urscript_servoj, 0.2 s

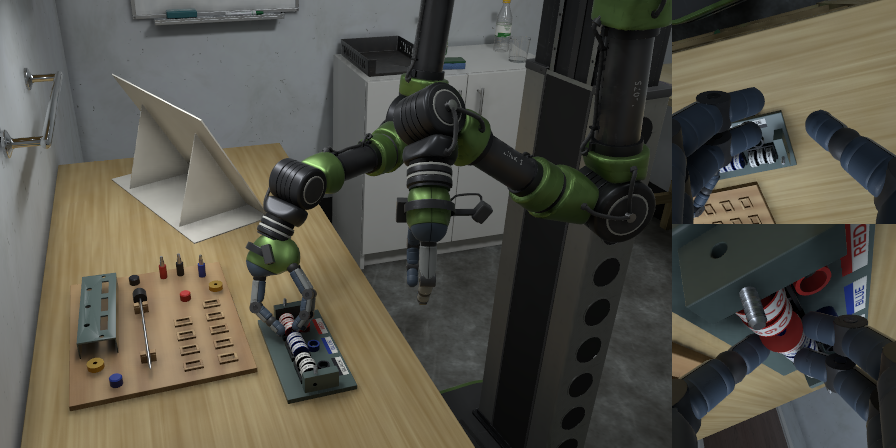R joints -25 2 92 -1 -54 -117, 498 59 39, -1 62 -79, -90 34 27, 16, tips 0 -17 145, 12 18 147, -12 13 145. L joints -10 -14 137 -40 -107 -123, 362 240 190, 0 0 -100, 42 91 0, 25, tips 0 22 145, 12 -20 146, -12 -21 147. Torso joints 666. Base. Camera 796 926 710, -36 -81 -47, -92 40 1
servoj([-0.4370, 0.0272, 1.5977, -0.0121, -0.9466, -2.0428]) # right
rq_move(223) # right
set_thumb([0.000, -0.017, 0.145]) # right
set_index([0.012, 0.018, 0.147]) # right
set_middle([-0.012, 0.013, 0.145]) # right
servoj([-0.1776, -0.2358, 2.3981, -0.7041, -1.8640, -2.1451]) # left
rq_move(205) # left
set_thumb([0.000, 0.022, 0.145]) # left
set_index([0.012, -0.020, 0.146]) # left
set_middle([-0.012, -0.021, 0.147]) # left
set_torso([0.666])
set_base([0.000, 0.000, 0.0000])

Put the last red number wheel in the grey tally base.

servoj([-0.3867, -0.0010, 1.5803, 0.1179, -0.8487, -2.0995]) # right
rq_move(254) # right
set_thumb([0.000, -0.013, 0.144]) # right
set_index([0.012, 0.012, 0.145]) # right
rq_move(204) # left
set_thumb([0.000, 0.021, 0.145]) # left
set_middle([-0.012, -0.020, 0.146]) # left
